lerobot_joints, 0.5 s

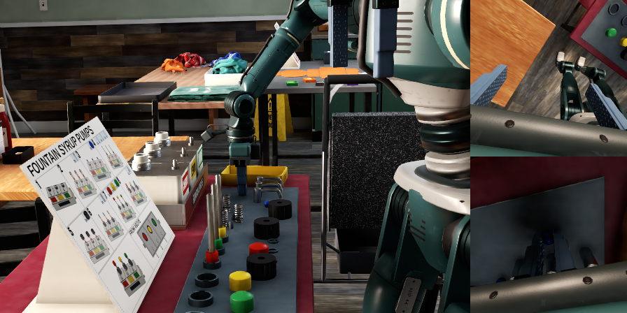R joints 67 97 -116 102 80 -42 29, 228 -527 17, 0 0 -100, -34 -94 0, 15. L joints -4 113 26 121 121 -95 38, 321 340 409, 0 0 -100, 0 -100 0, 110. Torso joints 483. Base. Camera 679 1116 499, -25 -94 -23, -96 26 -3
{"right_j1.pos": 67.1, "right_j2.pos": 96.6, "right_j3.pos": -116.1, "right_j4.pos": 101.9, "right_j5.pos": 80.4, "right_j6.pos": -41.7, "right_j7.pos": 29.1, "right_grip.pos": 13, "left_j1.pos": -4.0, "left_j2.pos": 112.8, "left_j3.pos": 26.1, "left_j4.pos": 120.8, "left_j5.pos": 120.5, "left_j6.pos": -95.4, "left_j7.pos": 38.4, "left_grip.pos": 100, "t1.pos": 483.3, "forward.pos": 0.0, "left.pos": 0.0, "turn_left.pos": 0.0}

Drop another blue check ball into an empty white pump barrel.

{"right_j1.pos": 69.0, "right_j2.pos": 100.6, "right_j3.pos": -110.6, "right_j4.pos": 105.5, "right_j5.pos": 81.6, "right_j6.pos": -49.2, "right_j7.pos": 27.5, "right_grip.pos": 0, "left_j1.pos": -4.1, "left_j2.pos": 112.8, "left_j3.pos": 26.0, "left_j4.pos": 120.8, "left_j5.pos": 120.5, "left_j6.pos": -95.4, "left_j7.pos": 38.4, "left_grip.pos": 100, "t1.pos": 483.2, "forward.pos": -0.2, "left.pos": -0.1, "turn_left.pos": 0.0}
